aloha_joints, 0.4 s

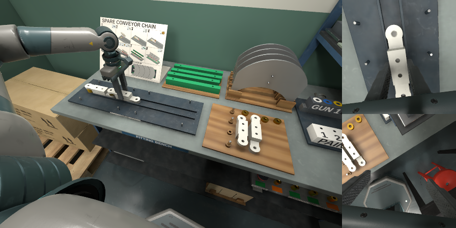R joints 129 53 -90 124 -58 106 -74, 420 -281 312, 7 -10 -99, -54 -84 4, 128. L joints 116 72 -122 107 -85 81 -50, 524 489 46, 0 1 -100, -99 -12 0, 36. Torso joints 547. Base. Head 26 48. Camera 125 35 511, 61 29 -74, 43 -90 0
[2.021, 1.251, -2.128, 1.862, -1.481, 1.414, -0.880, 0.28, 2.251, 0.933, -1.563, 2.171, -1.016, 1.856, -1.283, 1.00, 0.547, 0.000, 0.000, 0.000, 0.448, 0.830]

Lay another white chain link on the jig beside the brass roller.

[2.011, 1.251, -2.129, 1.860, -1.486, 1.404, -0.882, 0.00, 2.251, 0.933, -1.563, 2.172, -1.016, 1.857, -1.283, 1.00, 0.547, 0.000, 0.000, 0.000, 0.448, 0.830]
